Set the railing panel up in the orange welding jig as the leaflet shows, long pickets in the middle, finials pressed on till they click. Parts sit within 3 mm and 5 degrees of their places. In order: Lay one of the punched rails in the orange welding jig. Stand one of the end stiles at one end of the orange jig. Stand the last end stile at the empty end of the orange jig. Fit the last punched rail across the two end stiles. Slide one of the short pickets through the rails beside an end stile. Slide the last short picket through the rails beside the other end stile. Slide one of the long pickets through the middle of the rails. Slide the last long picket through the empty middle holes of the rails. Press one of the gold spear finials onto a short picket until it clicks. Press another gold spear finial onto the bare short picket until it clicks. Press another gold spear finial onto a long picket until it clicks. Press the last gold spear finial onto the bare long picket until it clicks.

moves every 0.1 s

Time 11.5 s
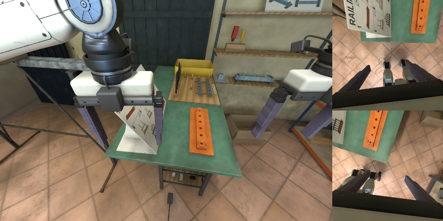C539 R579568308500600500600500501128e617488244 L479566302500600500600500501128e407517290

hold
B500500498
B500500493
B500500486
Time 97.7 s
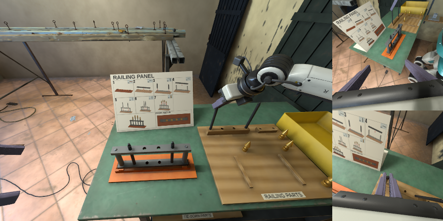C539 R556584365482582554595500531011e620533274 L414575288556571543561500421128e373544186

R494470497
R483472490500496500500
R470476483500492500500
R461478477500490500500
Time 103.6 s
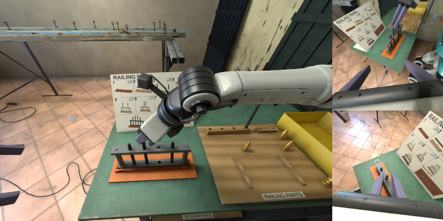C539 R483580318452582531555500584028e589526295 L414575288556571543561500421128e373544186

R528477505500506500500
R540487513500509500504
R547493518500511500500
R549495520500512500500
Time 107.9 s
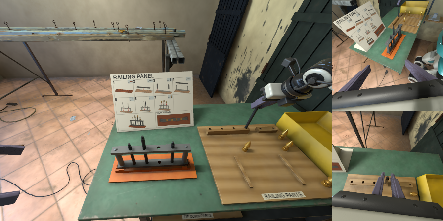C539 R604588368502582558600500496011e630535259 L414575288556571543561500421128e373544186

hold
hold
hold
R500491500
R500482500
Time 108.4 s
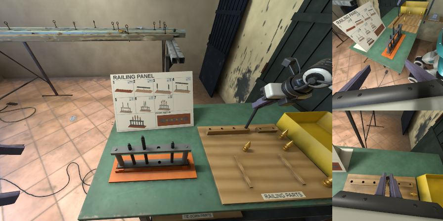C539 R604587368502582557600500496011e630534259 L414575288556571543561500421128e373544186

R498473499
R495470498
R483473493500497500500
R469476488500493500500
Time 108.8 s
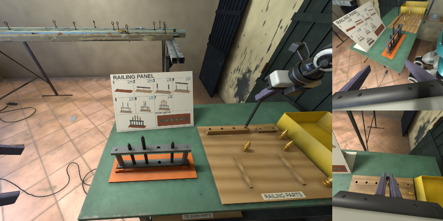C539 R601575367501582557600500498011e630531260 L414575288556571543561500421128e373544186

R459480484500490500500
R454481484500489500500e497490503
R451485484500489500500
R449486485500489500500
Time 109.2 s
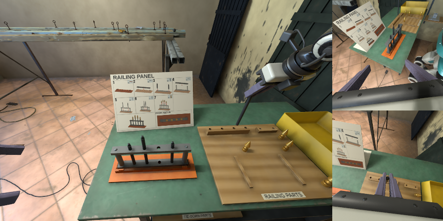C539 R581567360493582557599499513011e628528261 L414575288556571543561500421128e373544186

R449488484500489501500
R449487485500489501500
R449487485500489500500
R449487485500488500500e486488516
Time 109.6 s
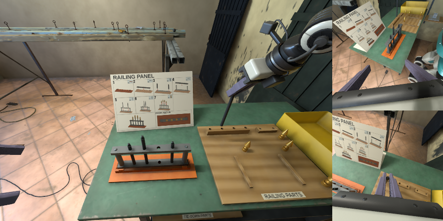C539 R559562353484582555596499529011e624525267 L414575288556571543561500421128e373544186

R449487485500488500500e485487516
R449488484500489500500e483489518
R449488484500489501500e481488518
R449487484500489501500
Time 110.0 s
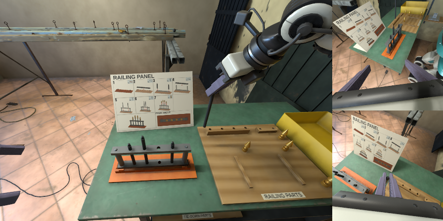C539 R537557346475582551589499545011e617520275 L414575288556571543561500421128e373544186

R449487484500489500500
R449487484500488500500
R450488482500488500500
R452490479500489501500
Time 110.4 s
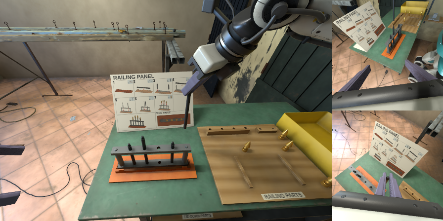C539 R515552339466582546580499560011e606515283 L414575288556571543561500421128e373544186

R455492473500490501500e477488510
R459495468500491500500
R465499465500492500500
R471504467500493501500
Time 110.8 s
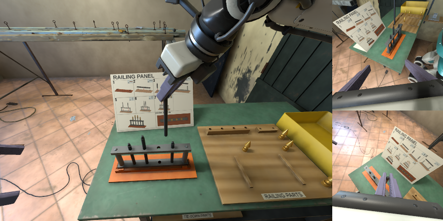C539 R497549326460582541571499570011e596510287 L414575288556571543561500421128e373544186

R483511480
R494515492500498500500
R499511498
hold
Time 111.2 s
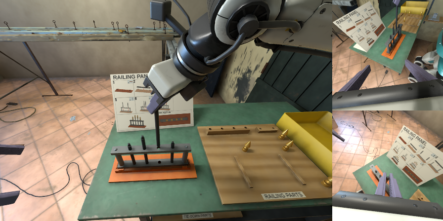C539 R492554320458582540568500573011e594511289 L414575288556571543561500421128e373544186

hold
hold
R501502500
R500505500
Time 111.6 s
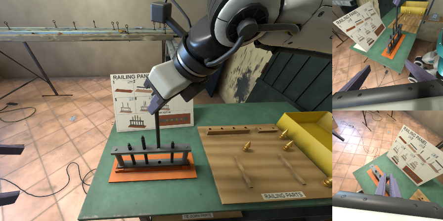C539 R492555320458582539568500573011e594511289 L414575288556571543561500421128e373544186

R500507500
R500508500
R500512500
R500517500
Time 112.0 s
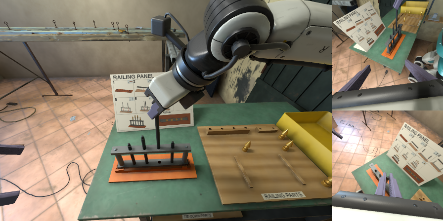C539 R492560320458582539568500573011e594513289 L414575288556571543561500421128e373544186

R500522500
R501527499
R501529500e501511503
R500528500e501510503
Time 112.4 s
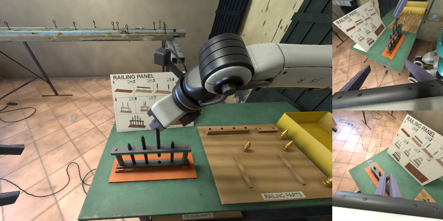C539 R492572321458582540568500573011e595518291 L414575288556571543561500421128e373544186

R500526499e500511503
R500523499e500511503
R500517500
R500512500
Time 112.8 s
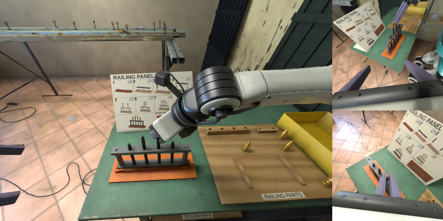C539 R492581320458582539568500573011e595523292 L414575288556571543561500421128e373544186

R500510500
R500510499
R500510499
R500509500
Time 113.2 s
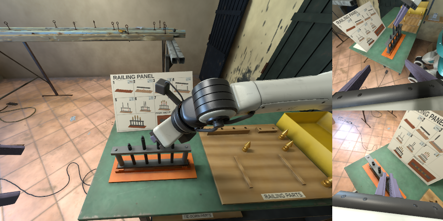C539 R492585320458582540568500573011e595525293 L414575288556571543561500421128e373544186

R500509500
R501509500
R501505500
R500501500
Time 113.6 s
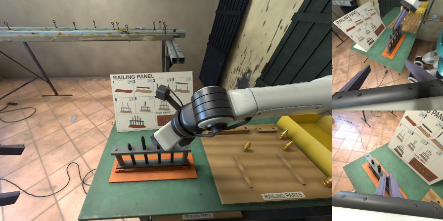C539 R492588320458582539568500573011e595527293 L414575288556571543561500421128e373544186

hold
hold
R500500500500500500517
hold
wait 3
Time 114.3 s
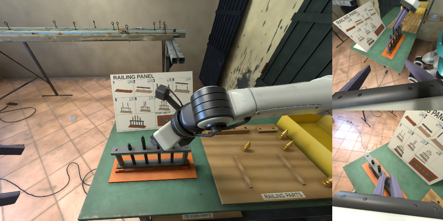C539 R492588320458582539568500573027e595527293 L414575288556571543561500421128e373544186

hold
hold
hold
R503491498
R506482496
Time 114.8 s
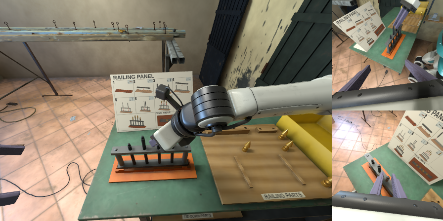C539 R492587320458582539568500573028e596526293 L414575288556571543561500421128e373544186

R511474494500501500500
R518472494499503500500
R533481500500507500500
R547496506500512500512
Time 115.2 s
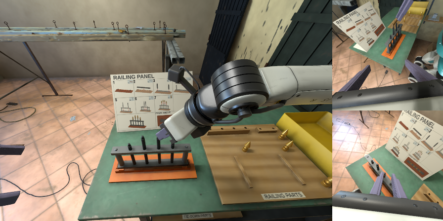C539 R501577319460582542572500569028e603522287 L414575288556571543561500421128e373544186

R554507509500514500500e537506473
R554512510500514500500e535508471
R552514510500514500500e533511470
R552516510499514499500
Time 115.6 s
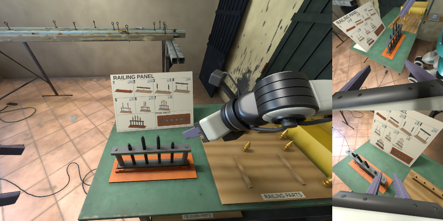C539 R524581323469581549585500553040e619526274 L414575288556571543561500421128e373544186

R552517510499514499500
R552517509500513499500
R553517509500513500500
R553517510500514500500
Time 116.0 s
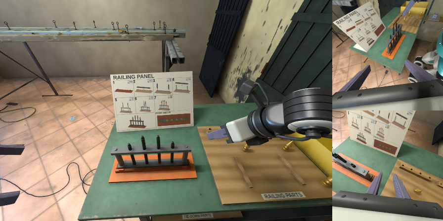C539 R547588327480582554594501535040e630532260 L414575288556571543561500421128e373544186

R552518510500514499500
R552519509500514499500
R552520508500514500500
R550521508500514500500
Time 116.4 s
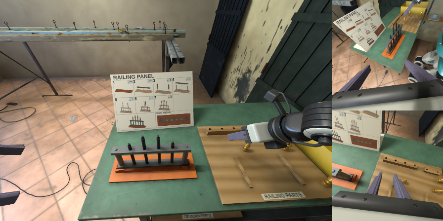C539 R570596331491582557599501514040e635537247 L414575288556571543561500421128e373544186

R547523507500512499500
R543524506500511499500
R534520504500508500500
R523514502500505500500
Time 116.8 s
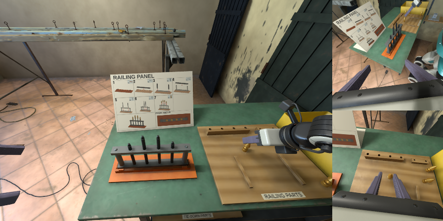C539 R588606333500582557600500499040e637539239 L414575288556571543561500421128e373544186

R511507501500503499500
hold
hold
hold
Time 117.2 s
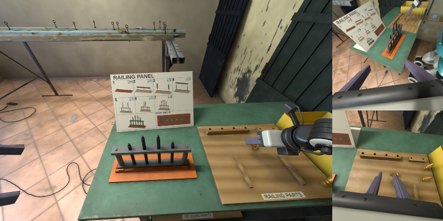C539 R591608333503582557600500496040e637540239 L414575288556571543561500421128e373544186

R500500500
hold
hold
R502501501501503500500
R504501502501507500500
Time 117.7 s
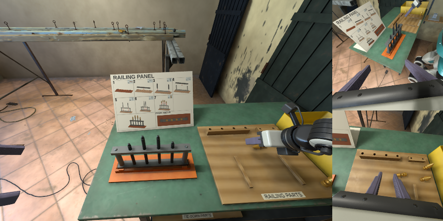C539 R591608334504582557600500494040e637540239 L414575288556571543561500421128e373544186

R506502503501511499500
R508503505502514499500e497498516
R510504505502516499500e495498519
R511503505502518498500e494499521
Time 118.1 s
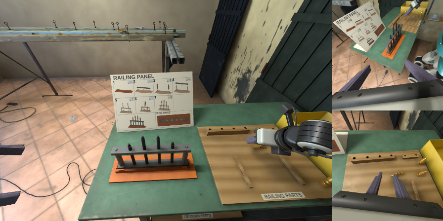C539 R595610335516580557597499475040e636540245 L414575288556571543561500421128e373544186

R511504504502518498500
R511504505502518498500
R511505504502518498500
R510504504502518498500
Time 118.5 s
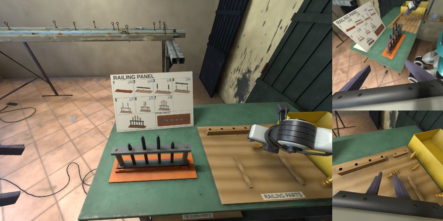C539 R600612337533578553586497449040e633541254 L414575288556571543561500421128e373544186

R510504504502518498500
R510504503502518498500
R510504503502517498500
R510504503502517498500
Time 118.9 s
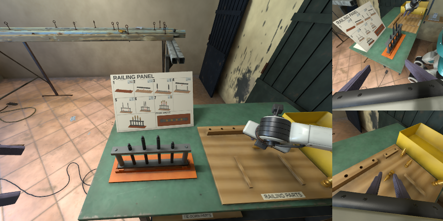C539 R604613339549575544569497428040e628542264 L414575288556571543561500421128e373544186

R510504503502518498500
R510504503502518499500
R510504502502518499500e486503518
R510504502502518498500e486501518
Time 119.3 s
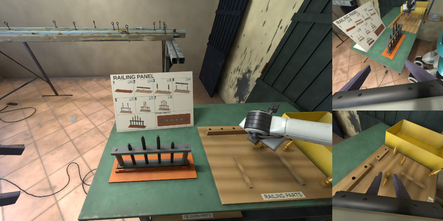C539 R608615340561573531547498412040e622544272 L414575288556571543561500421128e373544186

R508504502502517498500
R507503502501515498500
R506502502501512499500
R504502501501508500500
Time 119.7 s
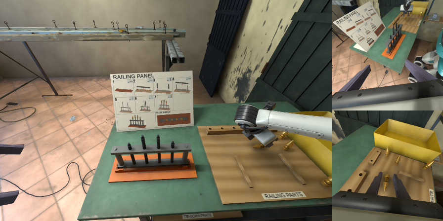C539 R612616341568571518526499403040e616545278 L414574288556571543561500421128e373544186

R502501500501504500500
hold
hold
R501505501500501500500
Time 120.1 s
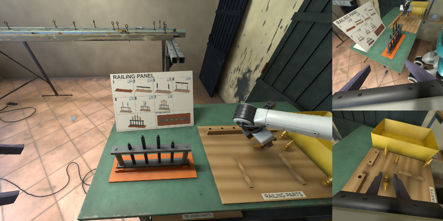C539 R612616341569571516522500402040e616545279 L414574288556571543561500421128e373544186

R502509501500502500500
R502510500
R501510500
R500509500
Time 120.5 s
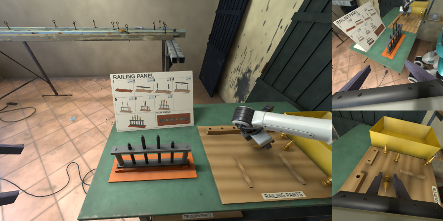C539 R613620341569571514520500402040e615547280 L414574288556571543561500421128e373544186

R500508500
R500508500
R500508500
R500505500
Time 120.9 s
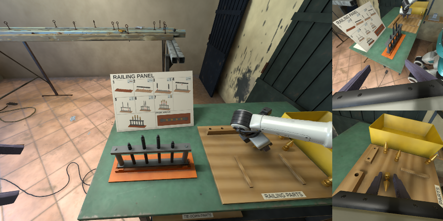C539 R613624341569571514520500402040e614549280 L414574288556571543561500421128e373544186

hold
hold
R500500500500500500460
hold
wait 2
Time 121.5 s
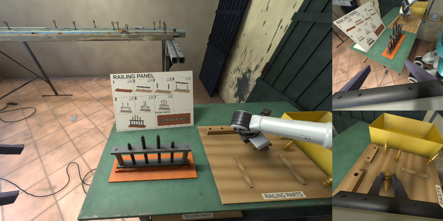C539 R613624341569571515520500402023e614549280 L414574288556571543561500421128e373544186

hold
hold
hold
hold
R500492500
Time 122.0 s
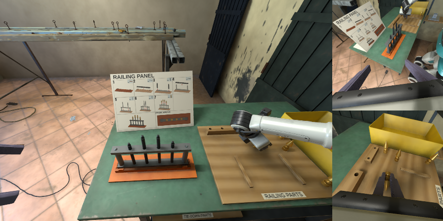C539 R613624341569571514520500402017e614549280 L414574288556571543561500421128e373544186

R499481500
R498469500
R496462498500501500500
R490462495499504502500
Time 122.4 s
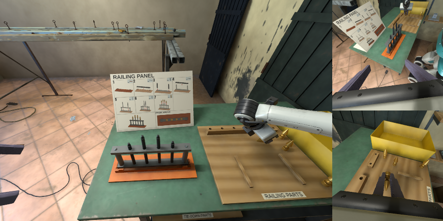C539 R611610340568571514520500402017e616544279 L414574288556571543561500421128e373544186

R483464493499507504500
R478467491499509506500e493481508
R474470490499510507500
R473475490499510510500e491473507
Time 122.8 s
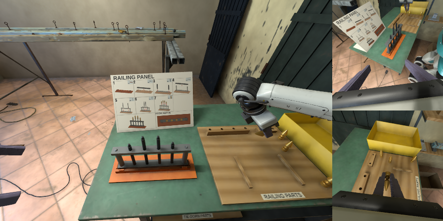C539 R601597336562578504506501400015e614538281 L414576288556571543561500421128e373544186

R471480490499510512500e493468503
R470481489500511514500e495471500
R475487491500509512500e497481499
R488494496e500493499
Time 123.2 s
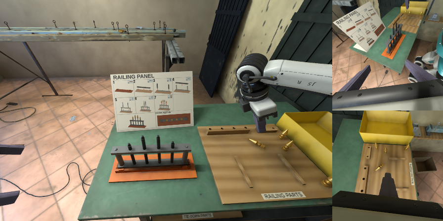C539 R590590333548588497493501400000e611526282 L414575288556571543561500421128e373544186

R498500500500501502500
R501501500
hold
hold
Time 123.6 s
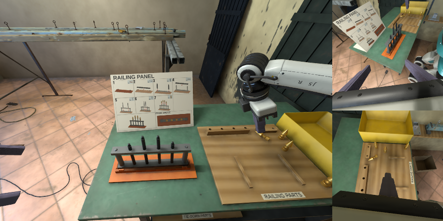C539 R590590332547588497493501400000e612526282 L414575288556571543561500421128e373544186

hold
hold
R505504503501503501540e501496498
R511509506501506503500e503495496
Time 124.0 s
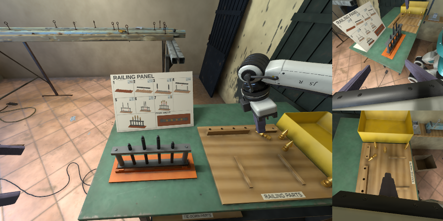C539 R592591333546589496490501401000e612525281 L414575288556571543561500421128e373544186

R519514510502511505500
R526519513503514506500
R530523515503516507500
R530523515504517507500
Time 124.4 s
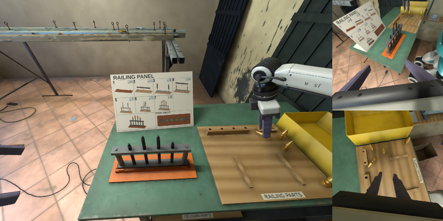C539 R603600339536593490468502405040e614528280 L414575288556571543561500421128e373544186

R530523516504517507500
R530523516504516507500
R530523517504516507500
R530523517504517507500
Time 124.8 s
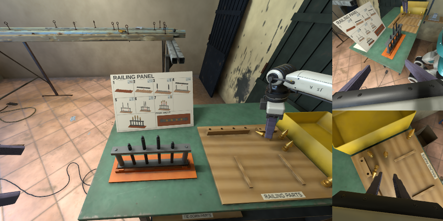C539 R616610346523597487445502417040e614534281 L414575288556571543561500421128e373544186

R529522517504516507500
R526520516504515506500
R520516513503512505500
R514511509502508503500
